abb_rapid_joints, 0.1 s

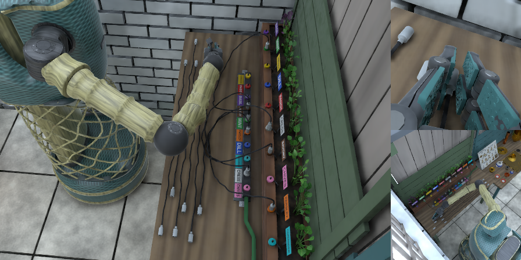R joints 78 31 81 107 113 19 -41, 652 198 39, -2 90 -43, 100 1 -1, 13. Torso joints 598. Base. Camera 649 -1117 1246, -3 57 -82, 100 6 0
MoveAbsJ [78.2,30.9,80.6,107.1,112.8,18.5,-41.0], vmax, fine, tool0;
g_MoveTo 12.5;
Set_torso [598.4];
Set_base [0.0,0.0,0.0];

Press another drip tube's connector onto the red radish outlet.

MoveAbsJ [81.3,31.6,79.7,108.7,112.2,18.4,-37.7], vmax, fine, tool0;
g_MoveTo 0.0;
